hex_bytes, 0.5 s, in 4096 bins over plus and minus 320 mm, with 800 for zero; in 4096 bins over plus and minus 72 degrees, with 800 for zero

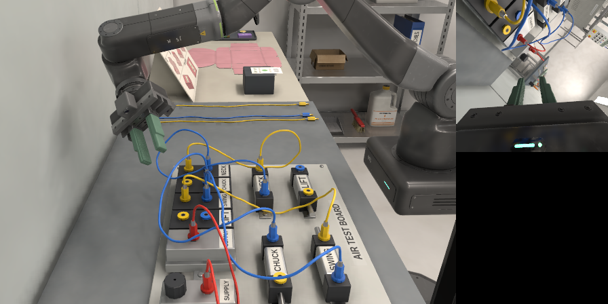R -131 338 645, 33 42 -84, 74 -67 -4, 27. Base. Camera 524, 0 47 88, 100 0 0

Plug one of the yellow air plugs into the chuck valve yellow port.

92E76B50D7C05BABA4C01800800800
